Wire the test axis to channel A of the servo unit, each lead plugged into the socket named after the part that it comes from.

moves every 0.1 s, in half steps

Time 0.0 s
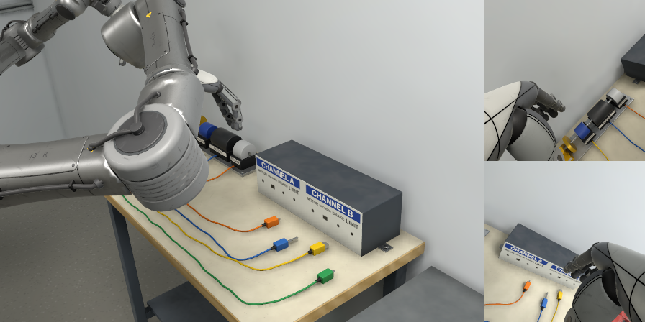C528 R474603482500600500593500537104t509490633i525612635m507613635r489613631e469571389 L430597592500600500407500463104t509510633i525388635m507387635r489387631e336587621

R499498497 L499498497
Ri499500500m500498500
Ri497500500m499479498r500489501
Ri494500500m498453484r499455493
Ri493500499m500442458r499437468
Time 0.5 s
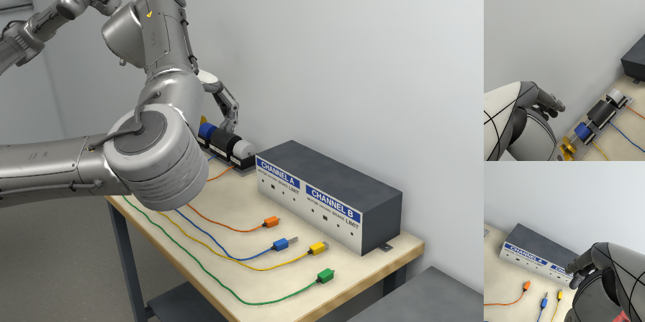C528 R474603482500600500593500537088t509490633i520612635m505576626r488581629e469571389 L430597592500600500407500464104t509510633i525388635m507387635r489387631e336587621

Rm501459454r500447443
Rm502483467r501476450
Rr501495477
Rm500499493r501499493
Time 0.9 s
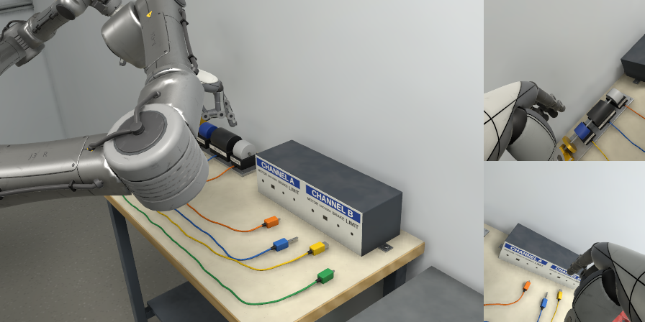C528 R474603482500600500593500537074t509490633i517612634m507547584r489543575e469571389 L430597592500600500407500464104t509510633i525388635m507387635r489387631e336587621

Rm500500495r500500497
R498502499500502500500t501504501i500492502
R504510502504508497500t501507501i499489502
R510518507506516497500t501510500i499487501 L496498498
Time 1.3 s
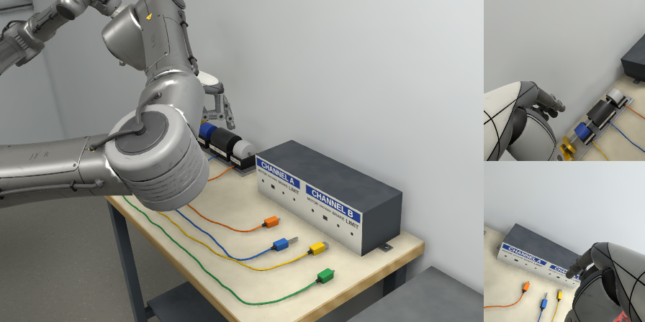C528 R475604482501600501594499533063t510495634i516603636m507547580r489543572e469572390 L430597592500600500407500464104t509510633i525388635m507387635r489387631e336587621

R516530513511524497500t502510500i500489500
R521538516512532495500t501510500i500490500
R522544518512534495500t501510500i500490500
R522544518512536495500t502510500i500490500e509514530
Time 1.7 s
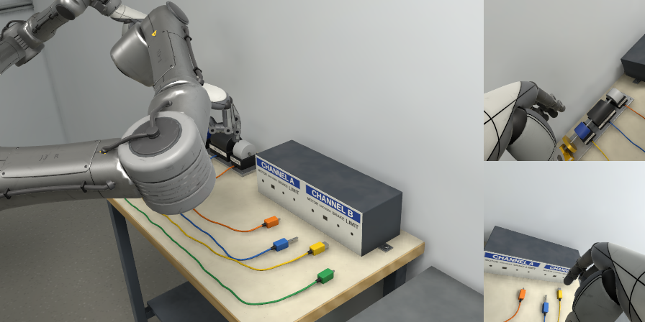C528 R480613487504600509599495511044t512508634i516589636m507547580r489543572e471576394 L429597592500600500407500463104t509510633i525388635m507387635r489387631e336587621

R521546520514536494500t502510500i500489500e506502535
R522544518513536493500t502510500i500489500e505492537
R520544517513536493500t502510500i500489500e506498540
R520544517513536493500t501508500i500494500e506500540
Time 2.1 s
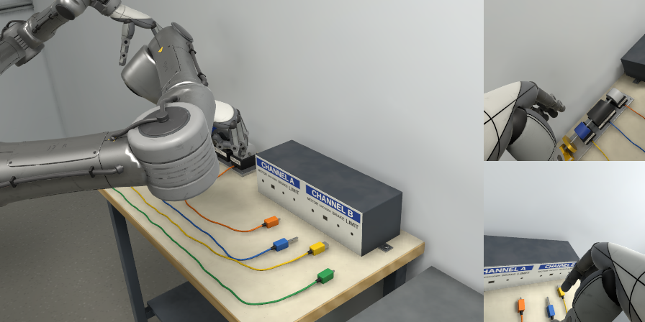C528 R485622491512598516598491483025t514521634i516576636m507547580r489543572e472576401 L429597592500600500407500463104t509510633i525388635m507387635r489387631e336587621

R520546517514536494500t501507500i500494499e504494543
R520548517513536493500i500498499e504494548
R518546517513534493500t500506499i501489498m500500499r500501499e503500549
R517548516513534493500t500499500i500499500m500500501e502502551
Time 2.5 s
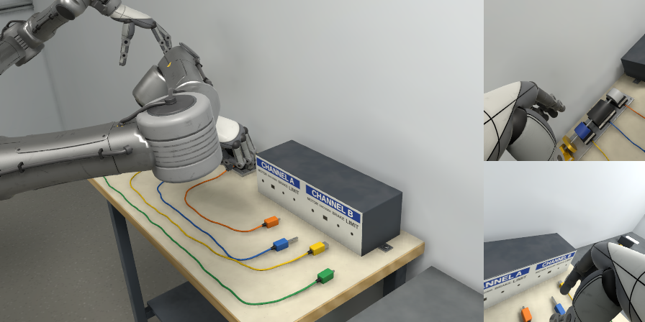C528 R490633496521595521590490458015t515527634i517569634m507547579r489544571e473575411 L429597592500600500407500463104t509510633i525388635m507387635r489387631e335587621

R517548516514536496500t500502501m500500501e500496556
R517548516514536496500t500505499i500497499m500500501e500506556
R517548516513536493500t501518496i502484496m500500497r500500498e499510554
R516550513513536493500t500501500i499502501m500500499r500499501e497514557
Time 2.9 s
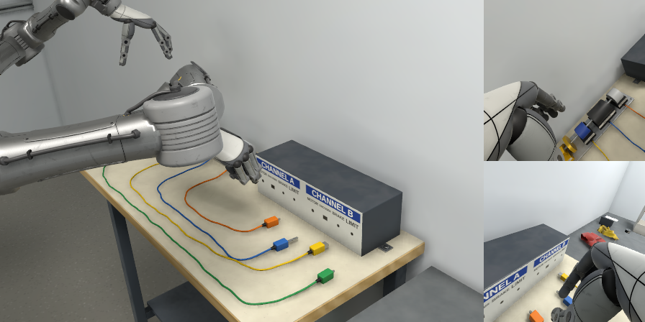C528 R494643500531592523575491435001t516537632i518561633m507547579r489544570e473576422 L429597592500600500407500463104t509510633i525388635m507387635r489387631e336587621

R514552512513536493500m500500501e495516556
R512552511514536496500m500500502e495528552
R509552509514536496500e494536549
R507552508512534495500i500501500e492530550
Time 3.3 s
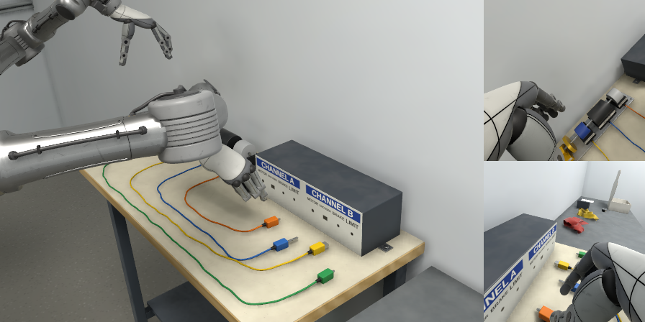C528 R497655502540589522555496417014t515529634i516572636m507547581r489543572e472580433 L429597592500600500407500463104t509510633i525388635m507387635r489387631e336587621

R505548507512530495500e493532544
R503542504512526495500e495534531
R500534500506516497500e497530519
R499522497
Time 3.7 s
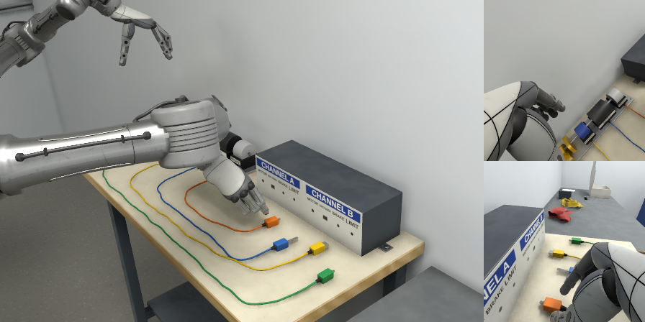C528 R498663503546586521542500409014t515529634i516572636m507547581r489543572e470587439 L429597592500600500407500464104t509510633i525388635m507387635r489387631e336588621

R499508497
hold
hold
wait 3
R497496496
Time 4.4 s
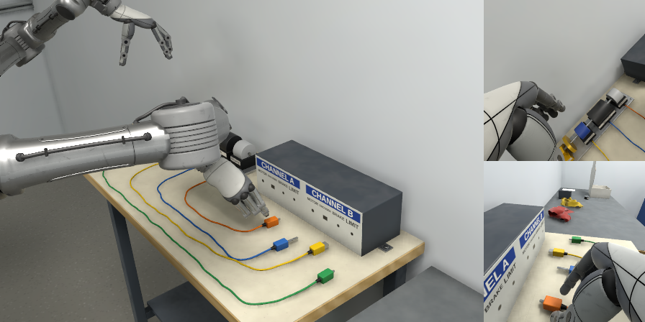C528 R498664503546586521542500409014t515529634i516572636m507547581r489543572e470587440 L429597592500600500407500463104t509510633i525388635m507387635r489387631e336588621

hold
hold
R500500496
R502506492
R505512487
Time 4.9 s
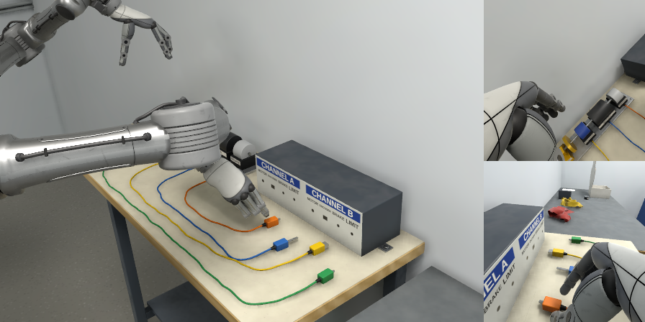C528 R498664503546586521542500409014t515529634i516572636m507547581r489543572e471588439 L429597592500600500407500464104t509510633i525388635m507387635r489387631e336588621

R508520484502500501500
R512528486
R513528493
R511522501
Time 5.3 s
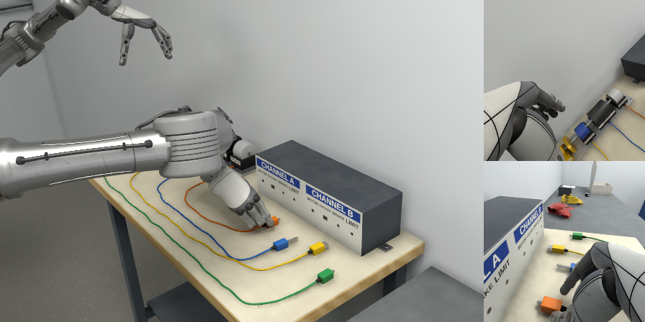C528 R501670501545586521542500409014t515529634i516572636m507547581r489543572e471591438 L429597592500600500407500464104t509510633i525388635m507387635r489387631e336588621

R508514502
R504510500
hold
hold
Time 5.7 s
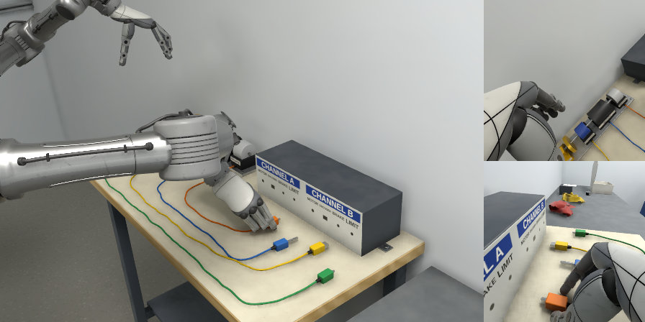C528 R502672501545586521542501409014t515529634i516572636m507547581r489543572e470592439 L429597592500600500407500463104t509510633i525388635m507387635r489387631e336588621

hold
Rt501504500i500496500
Rt501505500i500495500
Rt501505500i500494500
Rt501505500i501494500
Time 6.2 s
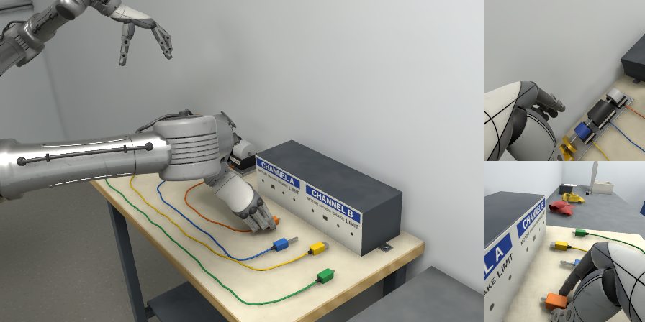C528 R502672501545586522542501409009t516532634i517567636m507547580r489543572e471592439 L429597592500600500407500464104t509510633i525388635m507387635r489387631e336588621

Rt501505500i501494500
Rt501505500i501494500
Rt500505498i500495498m500500499r500500499
Rt501511496i502489495m500500497r500501497
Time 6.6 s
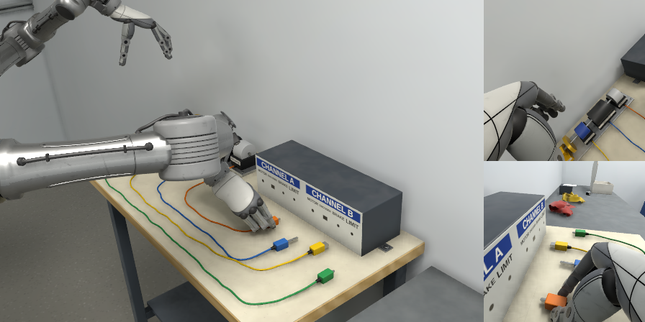C528 R502672501545586521542501409005t516534635i517564636m507547580r489543571e471592438 L429597592500600500407500464104t509510633i525388635m507387635r489387631e336588621

Rt501515495i502485494m500500496r501500497
Rt501510497i501492497r501500497
Rt501508498i501494498m500500497r500500497
Rt501508498m500500497r500500497
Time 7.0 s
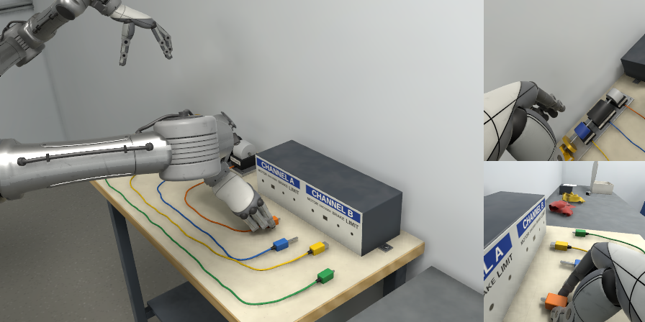C528 R502672501545586521542501409004t516535634i517563635m507547576r490543567e471592439 L429597592500600500407500464104t509510633i525388635m507387635r489387631e336588621

Rt500508498m500500497r500500497
Rt501508498m500500497r500501497
hold
R499494497t501508498m500500497r500501498
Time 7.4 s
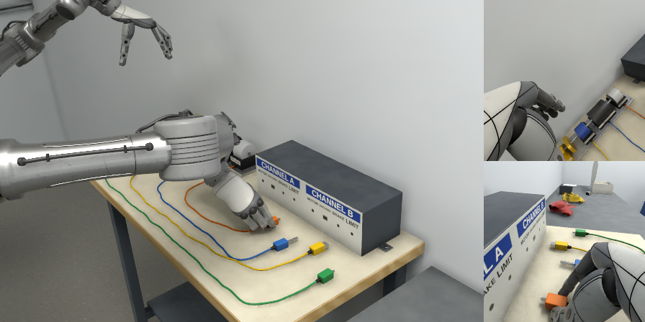C528 R502672501545586521542500409005t516535634i517563635m507548573r489544564e471592439 L429597592500600500407500464104t509510633i525388635m507387635r489387631e336588621

R499488497
R496476503500496500500t501508498m500500497r500501498
R492464507500492500500
R491458522500490500500
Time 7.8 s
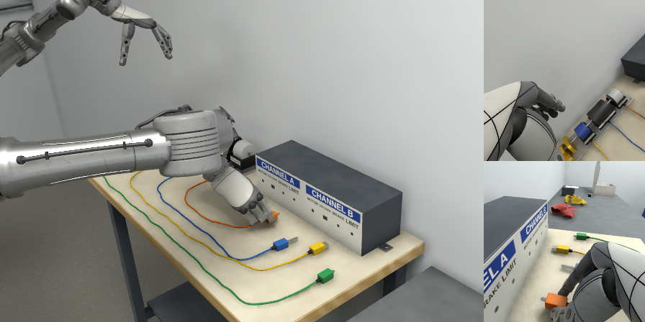C528 R502668502545587523544500410005t516535634i517563635m507548570r489545562e471589438 L429597592500600500407500464104t509510633i525388635m507387635r489387631e336588621

R492462541500486500500
R500476547499486502500
R515490540500490500500
R522498523500494500500t501508498i501492498m500501499r500501500
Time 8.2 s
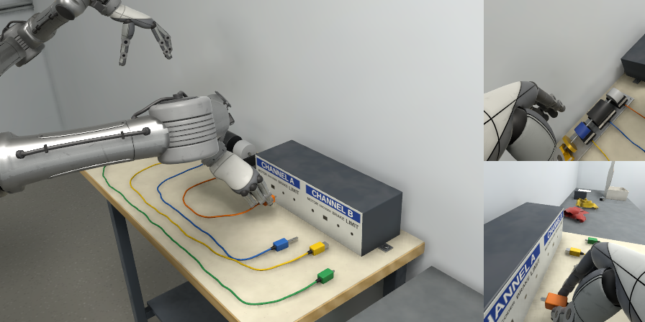C528 R502663511542587526552500415005t516535634i517563635m507548569r489545561e470586443 L429597592500600500407500463104t509510633i525388635m507387635r489387631e336588621

R515500510t501508498
R506498501t501510497i501490497r500501499
Rt501508498i501493498
Rt501507498
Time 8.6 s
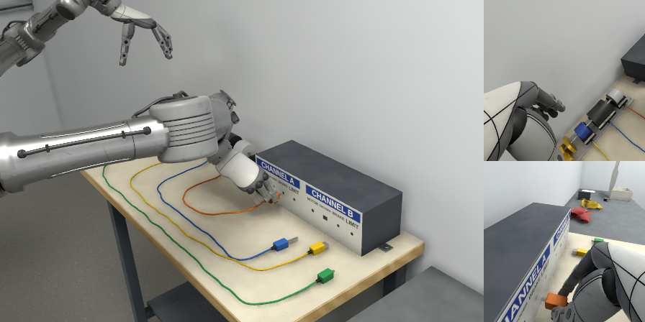C528 R505663513542587526553500415005t516535634i517563636m507549568r489547561e469586444 L429597592500600500407500464104t509510633i525388635m507387635r489387631e336588621

hold
Rt501507498r500500501
hold
R502498501499502497500
R504498502
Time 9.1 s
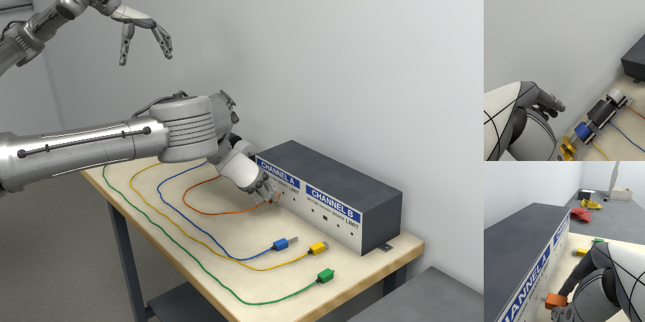C528 R505663513543587526553500415005t516535634i517563636m507549568r489547561e469586445 L429597592500600500407500463104t509510633i525388635m507387635r489387631e336588621

R504498502
R504498502
R504498502
R504498502
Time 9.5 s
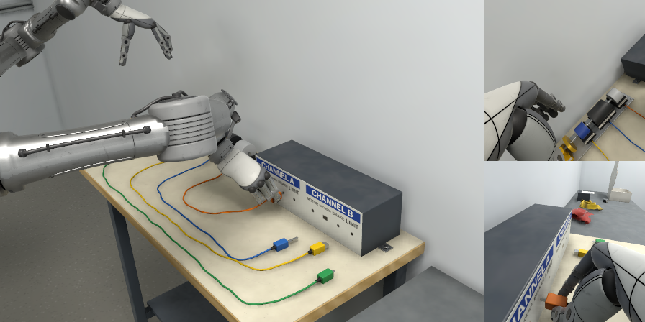C528 R506663514543587525552499415005t516535634i517564636m507549568r489547561e469587446 L429597592500600500407500463104t509510633i525388635m507387635r489387631e336588621

R504498502
hold
Rt501509498i502491497r500500499 L499498497
Rt501511497i502489496
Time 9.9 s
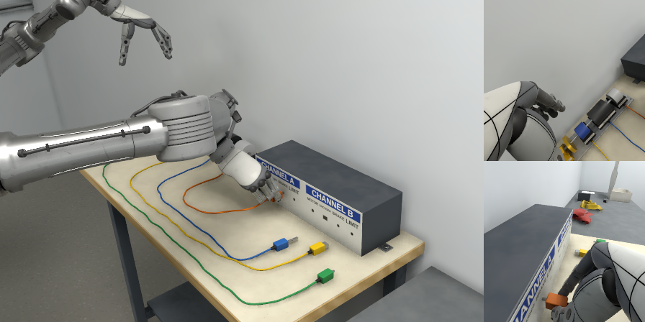C528 R506663515543587525552499415005t516535634i517564636m507549568r489547561e469587446 L429597592500600500407500464104t509510633i525388635m507387635r489387631e336588621

Rt501512497i502487496
Rt501514496i502486495
R503498499t502523492i504477491
Rt504531487i506469485
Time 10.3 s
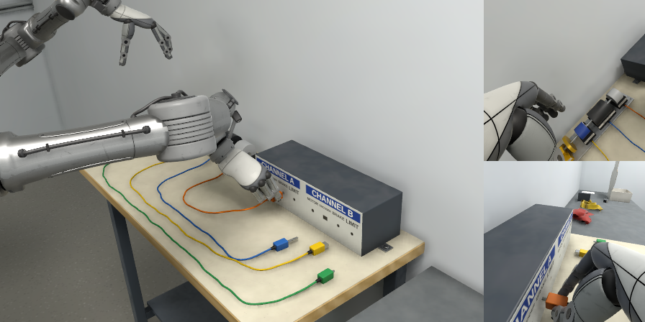C528 R506663515543587525552499415004t516536634i518563636m507549568r489547560e469587446 L429597592500600500407500464104t509510633i525388635m507387635r489387631e336588621

R506498501t504531487i505468484
R509500505t504531487i504467483
R511500506t504532486
R512500507t504532486
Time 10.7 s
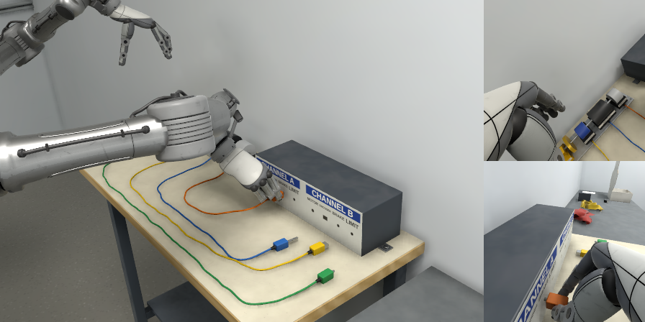C528 R507663515543587525552499415003t516536634i517563635m507549568r489547560e468587447 L429597592500600500407500464104t509510633i525388635m507387635r489387631e336588621

R515500506t504532486
R515500506t504532486
R512500504t504532486m500500499
Rt504532486
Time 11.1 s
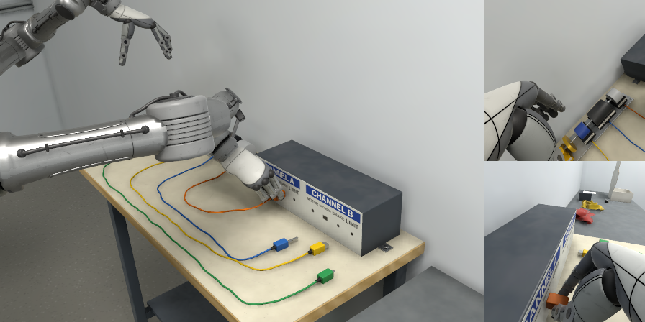C528 R508663516543587525553499415003t516537634i517563635m507549568r489547560e468587447 L429597592500600500407500464104t509510633i525388635m507387635r489387631e336588621

Rt504531486
Rt504532486
Rt504532486
R506498501t504532486
R503498499t504532486
R499498497t504532486
R497498496t504532486
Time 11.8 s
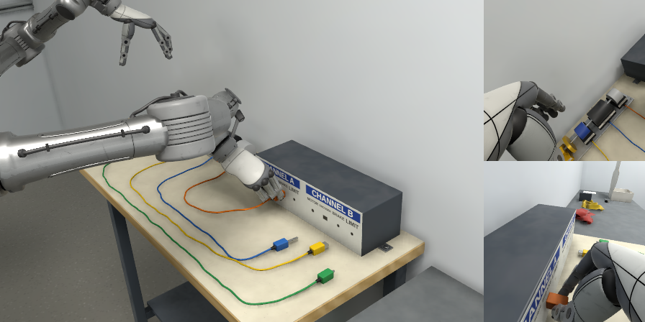C528 R508663516543587526553499415003t516537634i517563635m507549567r489547560e468587447 L430597592500600500407500464104t509510633i525388635m507387635r489387631e336588621

Rt504532486
R497496496t504532486
Rt504532486
Rt503529488i506470486
Rt503526490i505473488
Rt501518494i503481493r500501499
Rt501513496i502485495
R501498498t501511497i502487496
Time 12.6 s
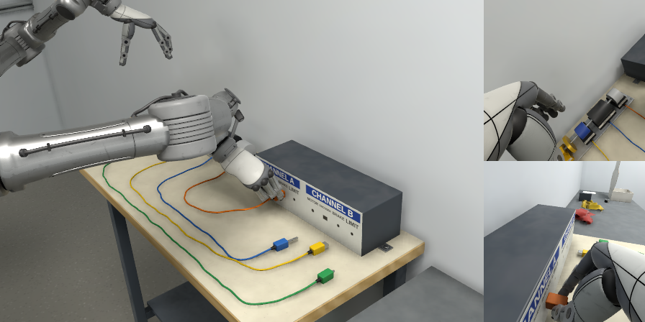C528 R508663516543587526552499415004t516536634i517564636m507549567r489547560e468587447 L429597592500600500407500463104t509510633i525388635m507387635r489387631e336588621

R503498499t501509497i502489496
Rt500504499i500496499
Rt500501500i500501500
Rt500500499
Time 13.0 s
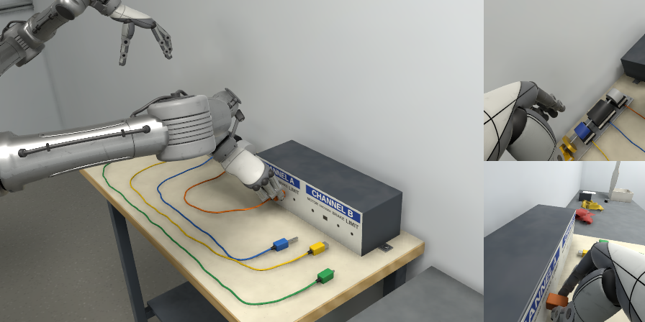C528 R508663516543587526552499415006t516534634i517564636m507549567r489548559e468587447 L429597592500600500407500464104t509510633i525388635m507387635r489387631e336588621

Rt500500499i500501500
hold
Rt500498500i500503499
Rt499495500i499506499m500499503r500498503
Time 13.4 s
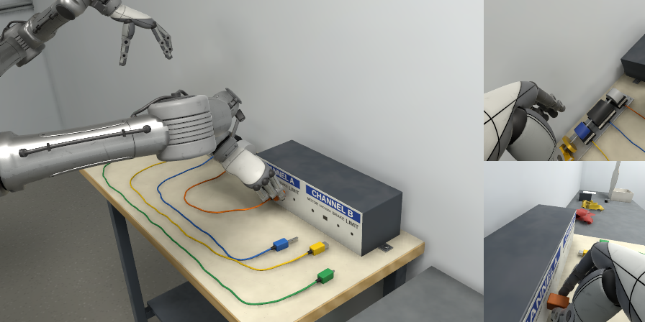C528 R508663516543587526552499415008t516533634i517567635m507549567r489548560e468587447 L429597592500600500407500464104t509510633i525388635m507387635r489387631e336588621

Rt499496501i499505500m500499505r500497507
Rt500499500m500499509r500499507
Rt500501500i500499500r500499506
Ri500499500m499500503r500499505
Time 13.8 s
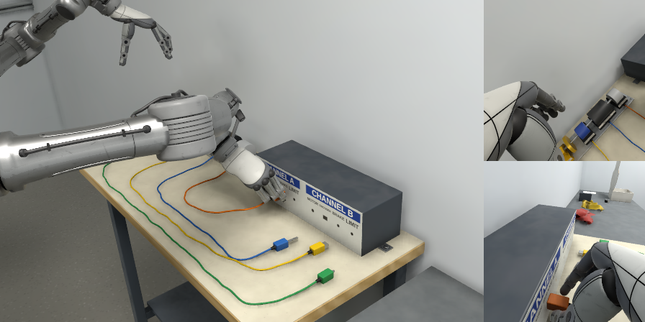C528 R508663516543587526552499415012t515531634i516571636m507547576r489545568e468587447 L429597592500600500407500464104t509510633i525388635m507387635r489387631e336588621

Rm499500502r500498504
Rm500500502
Ri500499500
R497496496m500500502
R494490494m500500502
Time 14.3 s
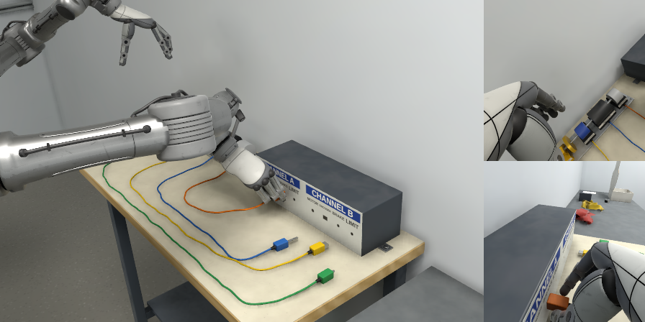C528 R508663516543587525552499415011t515531634i516570636m507547578r489543571e468587447 L429597592500600500407500464104t509510633i525388635m507387635r489387631e336588621

R491480491
R484468483
R476458472500502500500t500498501i500502500
R475460448500504500500
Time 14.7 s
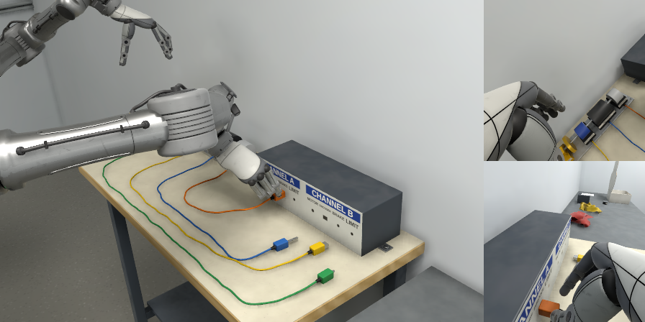C528 R506659514543586526552499415011t515531634i516570636m507547579r489543571e469583443 L430597592500600500407500464104t509510633i525388635m507387635r489387631e336588621

R480470426500506500500t500499500
R488488412499508502500
R494504409501508503500
R498522409502508501500
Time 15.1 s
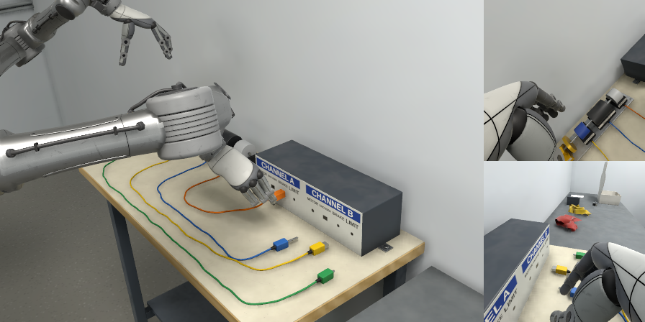C528 R502654496544586524548500412014t515530634i516572636m507547580r489543571e472578429 L429597592500600500407500464104t509510633i525388635m507387635r489387631e336588621

R500532414500508500500e509522437
R500540432499508502500
R499540450499506502500
R500534470
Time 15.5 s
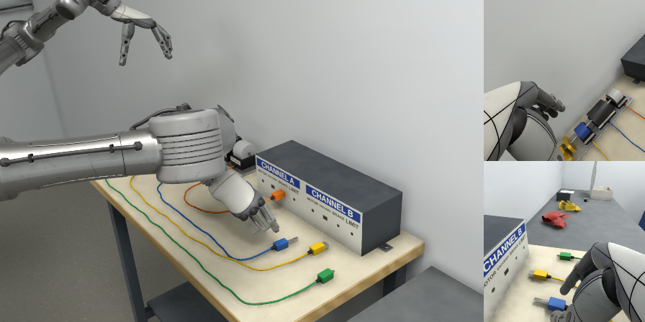C528 R503662482545587522544500410014t515529634i516572636m507547580r489543571e473583419 L429597592500600500407500464104t509510633i525388635m507387635r489387631e336587621

R499524486
R498512495
hold
hold
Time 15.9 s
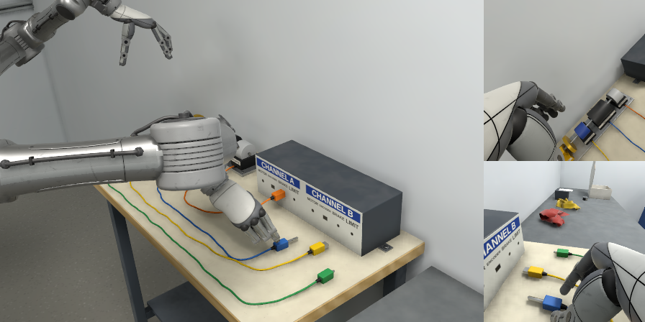C528 R503665480545587522544500410014t515529634i516572636m507547580r489543571e473585418 L429597592500600500407500463104t509510633i525388635m507387635r489387631e336587621

R504508488
R508518481
R512528486501498498500
R515528497
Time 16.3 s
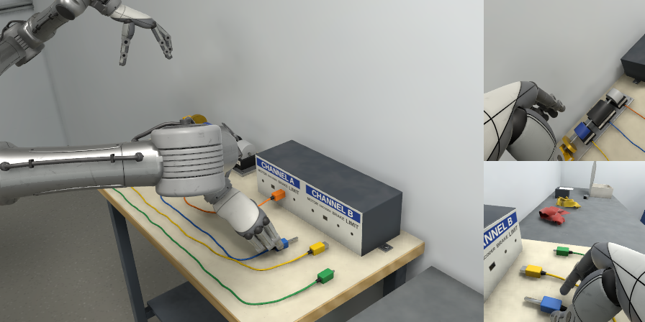C528 R505670478545586522544500410014t515529634i516572636m507547580r489543571e473587416 L430597592500600500407500464104t509510633i525388635m507387635r489387631e336587621

R512522502
R506514501
R501506498
hold
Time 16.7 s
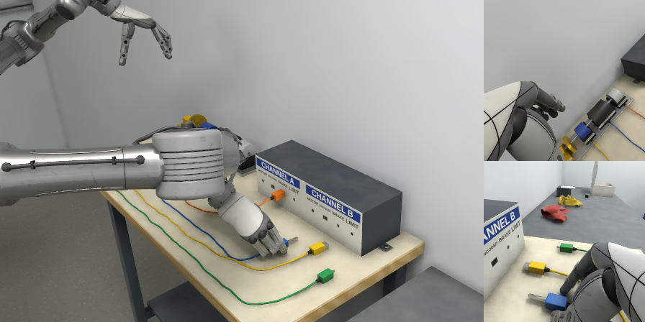C528 R506672479545586523544500410013t515530634i516572636m507547580r489543571e473589417 L429597592500600500407500463104t509510633i525388635m507387635r489387631e336587621

hold
Rt500501501i500497500
Rt500504501i500494500
Rt501504500i501494499
Rt501506500i501493500
